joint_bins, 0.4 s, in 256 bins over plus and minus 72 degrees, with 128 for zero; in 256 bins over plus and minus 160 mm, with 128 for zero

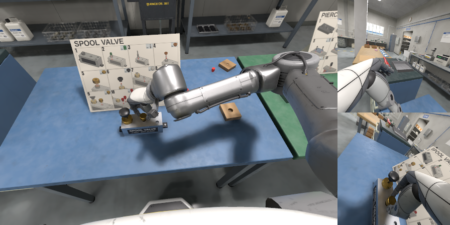R joints 67 39 -81 130 39 -63 56, 476 61 89, 0 0 -100, 54 84 0, 14, tips 15 28 134, 17 66 135, 7 49 68, -11 46 61. L joints -29 80 58 144 -135 98 -57, 412 514 330, 75 6 -66, -7 -98 -18, 104, tips 9 10 133, 25 -112 135, 6 -113 135, -11 -113 131. Torso joints 738. Base. Head -6 54. Camera 127 -5 577, 58 -6 -81, -10 -100 0

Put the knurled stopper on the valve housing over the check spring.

127 128 127 127 127 128 128 0 128 128 128 128 128 128 128 128 128 128 128 128 128 128 128 128 128 128 128 255 128 128 128 128 128 128 128 128 128 128 128 128 128 128 128 128 128 128
